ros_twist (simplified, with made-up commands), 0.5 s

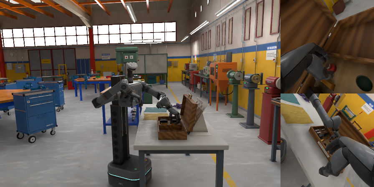R 342 -419 1046, 1 1 -100, 65 76 1, 60, tips 17 9 124, 27 85 125, 6 85 125, -13 40 67. L 629 -202 869, 7 -2 -100, -96 27 -7, 40, tips 17 -19 124, 26 -75 125, 6 -75 124, -13 -40 66. Base. Camera 1220 -2008 1429, -46 88 -15, 89 46 -3

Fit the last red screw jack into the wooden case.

right_twist: {linear: {x: 0.000, y: 0.000, z: 0.000}, angular: {x: 0.00, y: 0.00, z: 0.00}}
right_gripper: {position: 0.059}
right_thumb: {thumb_x: 0.000, thumb_y: 0.000, thumb_z: 0.000}
right_index: {index_x: 0.000, index_y: 0.000, index_z: 0.000}
right_middle: {middle_x: 0.000, middle_y: 0.000, middle_z: 0.000}
right_ring: {ring_x: 0.000, ring_y: 0.000, ring_z: 0.000}
left_twist: {linear: {x: -0.004, y: -0.001, z: 0.060}, angular: {x: 0.00, y: 0.00, z: 0.00}}
left_gripper: {position: 0.040}
left_thumb: {thumb_x: 0.000, thumb_y: 0.000, thumb_z: 0.000}
left_index: {index_x: 0.000, index_y: 0.000, index_z: 0.000}
left_middle: {middle_x: 0.000, middle_y: 0.000, middle_z: 0.000}
left_ring: {ring_x: 0.000, ring_y: 0.000, ring_z: 0.000}
cmd_vel: {linear: {x: 0.000, y: 0.000}, angular: {z: 0.000}}
